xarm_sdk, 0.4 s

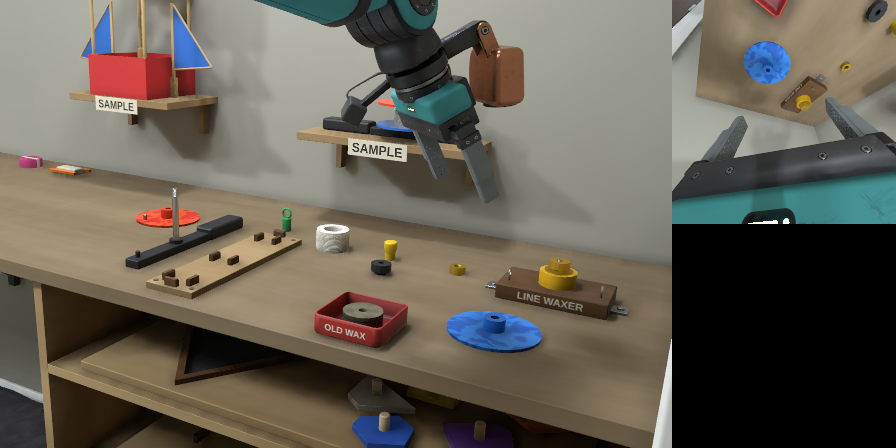R 653 -46 191, 43 -20 -88, 43 90 0, 110. Camera -42 -544 370, 67 69 -28, 72 -69 4
arm.set_servo_cartesian([652.8, -45.8, 190.6, 179.7, 28.4, 154.6])
arm.set_gripper_position(850)

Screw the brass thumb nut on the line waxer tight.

arm.set_servo_cartesian([595.3, -31.8, 218.0, 180.1, 37.1, 174.1])
